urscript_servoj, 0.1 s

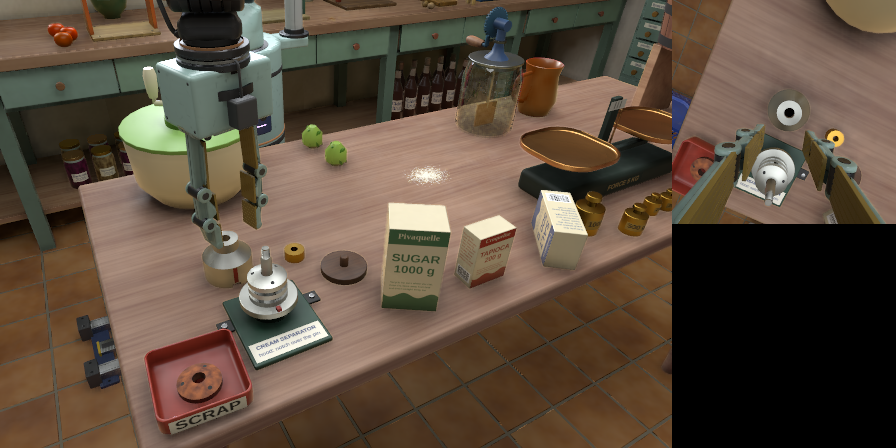R joints 19 43 96 0 41 -37, 804 -268 124, 0 0 -100, -31 95 0, 59. Torso joints 149. Camera 1420 -434 555, -72 40 -57, 48 88 2
servoj([0.3325, 0.7422, 1.6762, -0.0012, 0.7182, -0.6467])
rq_move(170)
set_torso([0.149])

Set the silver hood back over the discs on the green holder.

servoj([0.3480, 0.7350, 1.7321, -0.0078, 0.6806, -0.6562])
